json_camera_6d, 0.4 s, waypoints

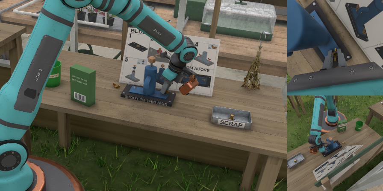R 93 -26 1599, -33 72 61, 57 -36 74, 16. Camera 1437, 8 -87 -49
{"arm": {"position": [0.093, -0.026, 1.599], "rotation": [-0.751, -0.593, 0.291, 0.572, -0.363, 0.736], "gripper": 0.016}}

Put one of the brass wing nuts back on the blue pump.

{"arm": {"position": [0.093, -0.024, 1.600], "rotation": [-0.751, -0.592, 0.292, 0.572, -0.364, 0.735], "gripper": 0.032}}
